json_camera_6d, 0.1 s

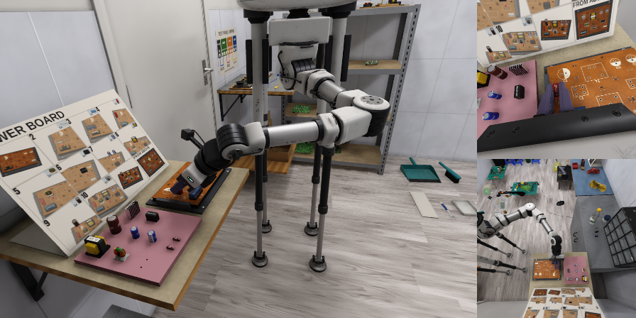R -164 75 722, -67 51 54, 31 -46 83, 11. Base. Camera 437, -6 -88 -47
{"arm": {"position": [-0.164, 0.075, 0.722], "rotation": [-0.670, -0.726, -0.151, 0.314, -0.462, 0.829], "gripper": 0.011}, "base": [0.000, 0.000, 0.000]}

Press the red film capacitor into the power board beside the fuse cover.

{"arm": {"position": [-0.165, 0.079, 0.724], "rotation": [-0.675, -0.720, -0.161, 0.306, -0.472, 0.827], "gripper": 0.000}, "base": [0.000, 0.000, 0.000]}
